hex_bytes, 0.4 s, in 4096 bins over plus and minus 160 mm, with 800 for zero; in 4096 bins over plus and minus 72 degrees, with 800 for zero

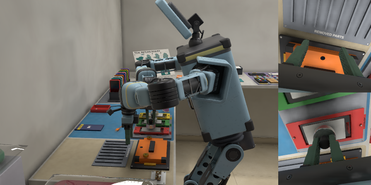R 51 555 1420, 0 100 -1, 100 0 -10, 21. L -57 552 1199, -1 100 0, 12 0 99, 66. Base. Camera 1486, -1 27 96, 100 2 0

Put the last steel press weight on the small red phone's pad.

7FF80288F80F8027F2FFF8027FB7FF800800800666800800800
